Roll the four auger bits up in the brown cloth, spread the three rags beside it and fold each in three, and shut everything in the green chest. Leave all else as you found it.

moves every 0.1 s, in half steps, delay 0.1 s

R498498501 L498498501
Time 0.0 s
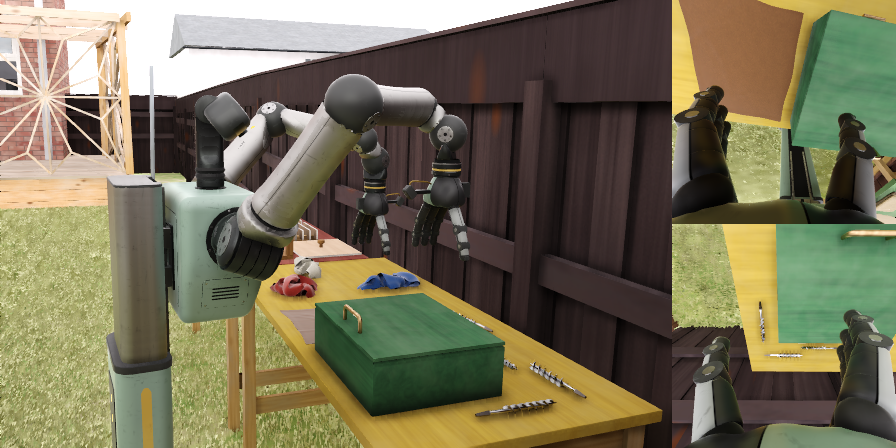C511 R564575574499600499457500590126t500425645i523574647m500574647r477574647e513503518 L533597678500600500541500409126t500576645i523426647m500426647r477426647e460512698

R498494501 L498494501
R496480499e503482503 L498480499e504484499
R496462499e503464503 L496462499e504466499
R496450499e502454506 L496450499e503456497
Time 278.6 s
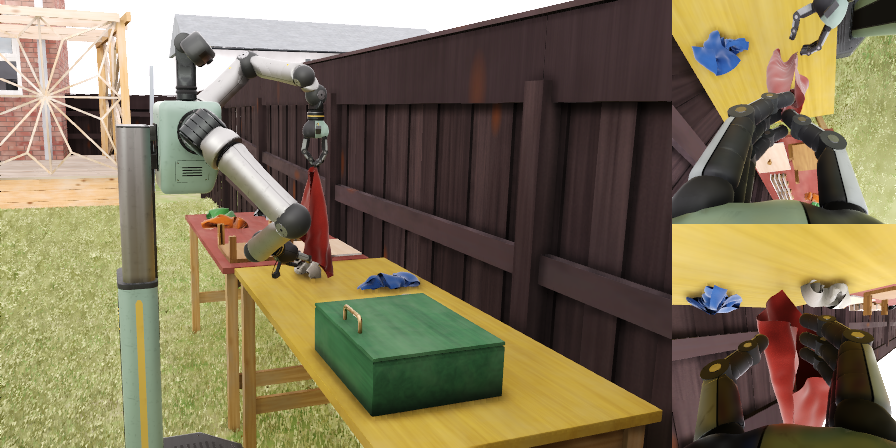C511 R476634786549542577415500553035t500472644i523526646m500526646r477526647e476580669 L487551806500600500400500493000t500507645i523502645m500492649r477500645e422465844

R495496512501500502500
R497496513
R502496514
R506498515
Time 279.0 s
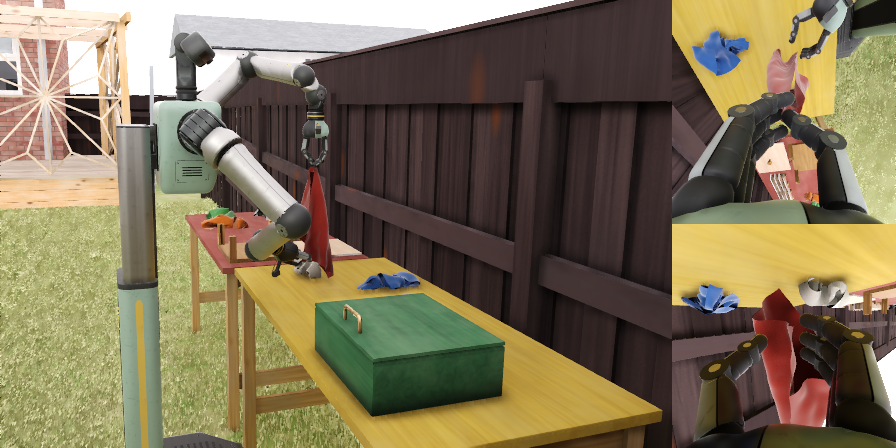C511 R476634789548542577416500554036t500472644i523526646m500526646r477527647e477580671 L487551807500600500400500493000t500507645i523502645m500492649r477500645e422465844

R508498516e512492515
R509498518
R509498518
R506498515
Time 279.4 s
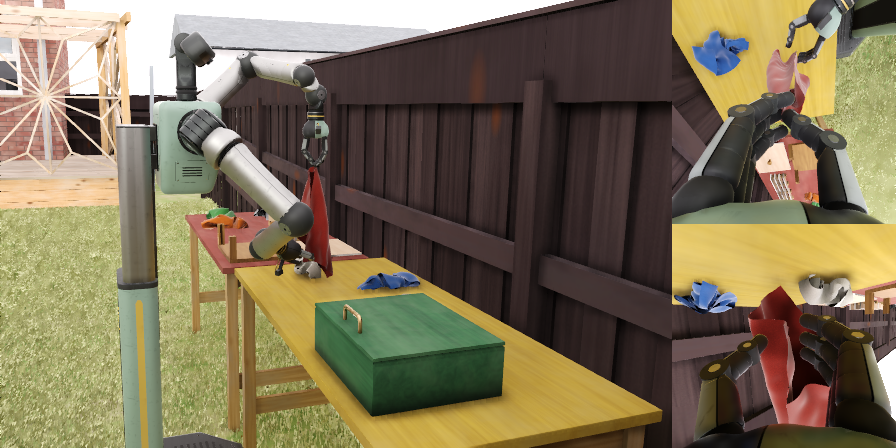C511 R478634793548542577416500553036t500472644i523526646m500526646r477527647e478579674 L487551807500600500400500493000t500507645i523502645m500492649r477500645e422465844

R503498510
hold
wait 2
Rt500503500i500497500m500497500r500496500
Rt500504500i500496500m500496500r500495500
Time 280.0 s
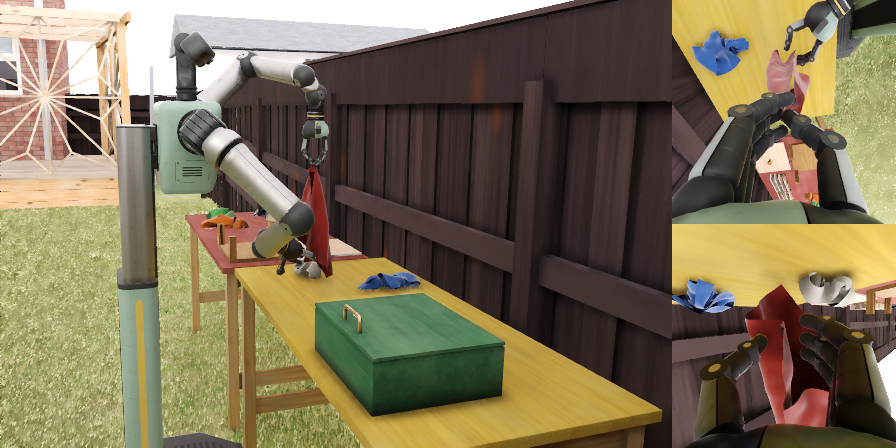C511 R479634795548542577415500553036t500472644i523526646m500526646r477527647e478579675 L487551806500600500400500493000t500507645i523502645m500492649r477500645e422465844

Rr500495500
Rt500504500i500496500m500496500r500495500
Rt500504500i500496500m500496500r500495500
Rt500504500i500496500m500496500r500495500
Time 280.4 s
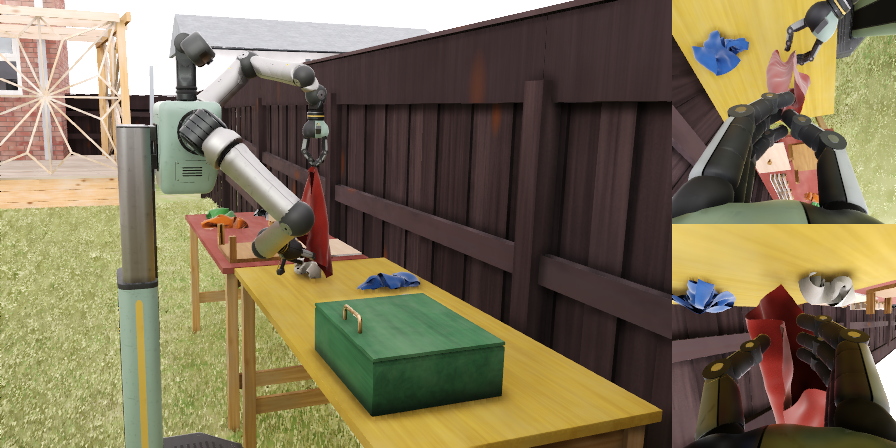C511 R479634795548542577415500553027t500476644i523522646m500521646r477521647e478579675 L487551807500600500400500493000t500507645i523502645m500492649r477500645e422465844

Rt500504500i500496500m500496500r500495500
Rt500504501i500496501m500496501r500495500
Rt500504501i500496501m500496501r500495500
Rt500504500i500495500m500496500r500495500
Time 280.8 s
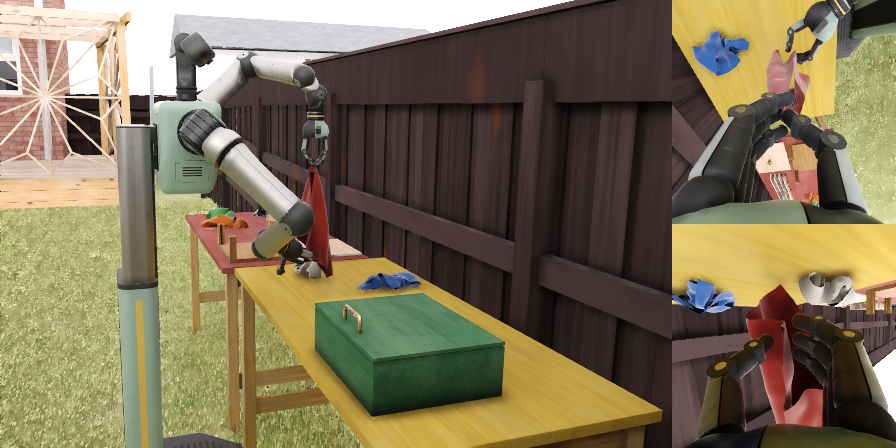C511 R479634795548542577415500553019t500480645i523517647m500517647r477515647e478579675 L487551807500600500400500493000t500507645i523502645m500492649r477500645e422465844

Rt500505500i500494500m500494500r500495500
Rt500506500i500494500m500494500r500495500
Ri500495500m500495500r500495500
Rt500505500i500494500m500494500r500495500
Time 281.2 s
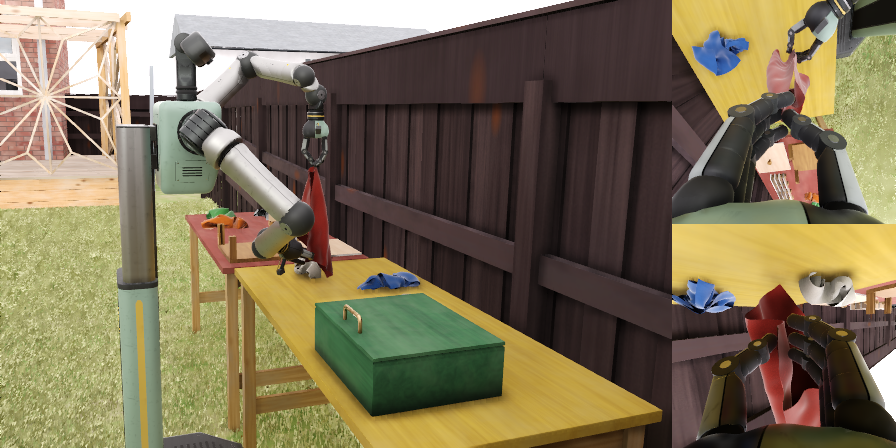C511 R479634795548542577415500553008t500486645i523511647m500511647r477509647e478579675 L487551807500600500400500493000t500507645i523502645m500492649r477500645e422465844

Rt500505500i500494500m500494500r500495500
Rt500505500i500494500m500494500r500494500
Rt500505500i500494500m500494500r500494500
Rt500506500i500495500m500493499
